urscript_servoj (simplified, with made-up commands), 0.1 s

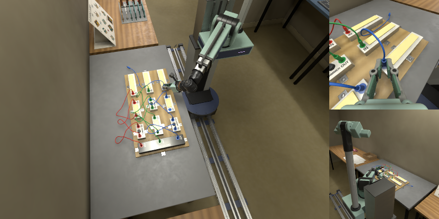R joints 45 73 27 27 -56 -81 104, 266 -477 70, -59 -58 -57, -70 71 0, 12. Torso joints 705. Base. Camera 1062 -665 1096, -50 12 -86, 22 98 0
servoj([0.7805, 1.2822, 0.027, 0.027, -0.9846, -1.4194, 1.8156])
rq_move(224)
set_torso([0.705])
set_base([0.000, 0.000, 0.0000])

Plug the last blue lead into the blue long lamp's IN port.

servoj([0.7827, 1.2629, 0.029, 0.029, -0.9799, -1.4075, 1.8280])
rq_move(255)
